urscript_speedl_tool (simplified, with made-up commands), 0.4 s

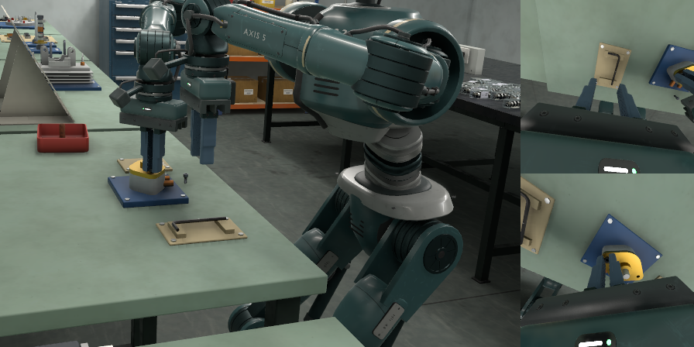R -172 351 1176, 0 100 0, -94 0 35, 9. L -72 278 1018, 0 100 0, -37 0 93, 38. Base. Camera 417, 2 29 96, 100 -7 0

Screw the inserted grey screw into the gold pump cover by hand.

right: speedl(in_tool([0.000, -0.001, 0.000, -0.01, -0.01, 1.88]), a=5)
right: rq_move(254)
left: speedl(in_tool([0.000, 0.000, 0.000, 0.00, 0.00, 0.00]), a=5)
left: rq_move(166)
set_base([0.000, 0.000, 0.000])
